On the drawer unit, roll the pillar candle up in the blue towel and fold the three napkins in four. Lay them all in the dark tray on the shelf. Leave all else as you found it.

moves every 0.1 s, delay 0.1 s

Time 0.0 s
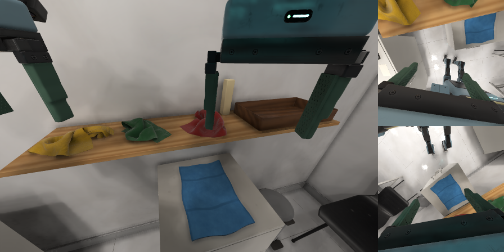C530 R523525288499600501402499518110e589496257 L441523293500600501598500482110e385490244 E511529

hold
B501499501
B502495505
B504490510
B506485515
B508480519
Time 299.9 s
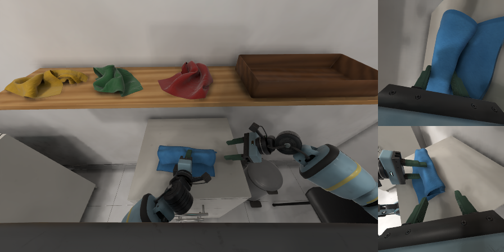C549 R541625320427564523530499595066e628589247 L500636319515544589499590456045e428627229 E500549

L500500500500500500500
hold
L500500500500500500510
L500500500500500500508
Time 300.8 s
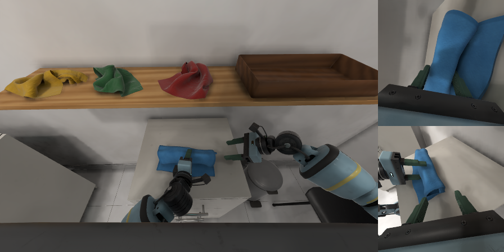C549 R541625320427564523530499595066e628589247 L500636319515543589499590456056e428627229 E500549

L500495470
L500495464498500500506
L500493474493500500500
L500493487487500501506
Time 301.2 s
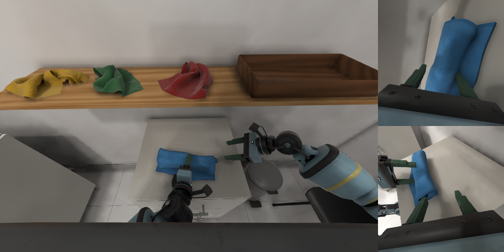C549 R541625320427564523530499595066e628589247 L500634307515544589499590456071e427628220 E500549

L500493495485500501500
L500493495484500501505
L500493494484500501500
L501492493484500501506
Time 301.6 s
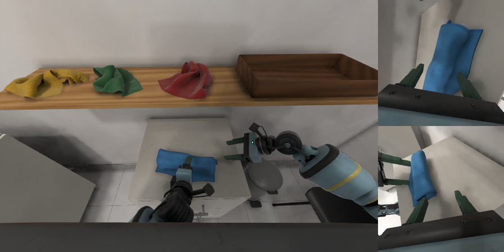C549 R541625320427564523530499595066e628589246 L500631303515562577498578438082e433628222 E500549

L500493493483500501500
L500493494485500501500
L500496496491500500500
L500498499496500500500
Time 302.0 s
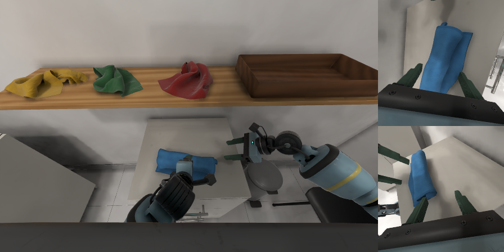C549 R541625320427564523530499595066e628589247 L500628300514578561497561421088e442627227 E500549

hold
hold
L500500510495502499503
L500499521490504499505
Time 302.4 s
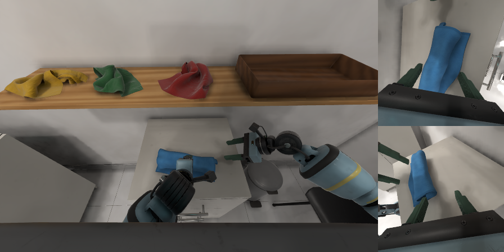C549 R541625320427564523530499595066e628589247 L500627300515581557497558418089e444627230 E500549

L500498526487505498500
L500499524487506498504
L500508517486504499500
L500517510485501501497
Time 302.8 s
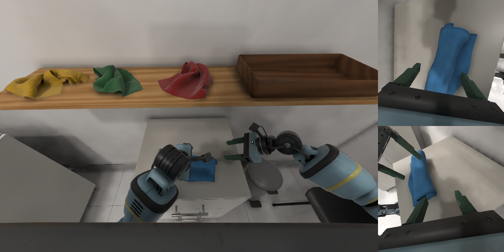C549 R541625320427564523530499595066e628589246 L500627310521590539492542410097e449623242 E500549

L500519505488500501500
L500516503492500501497
L500513502493500501500
L500512502494500501500
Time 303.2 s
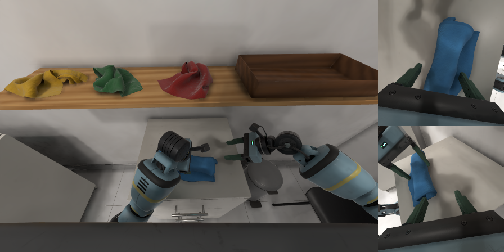C549 R541625320427564523530499595066e628589247 L500634312520595525491527404091e451622245 E500549

L500508502496500500500
hold
hold
hold
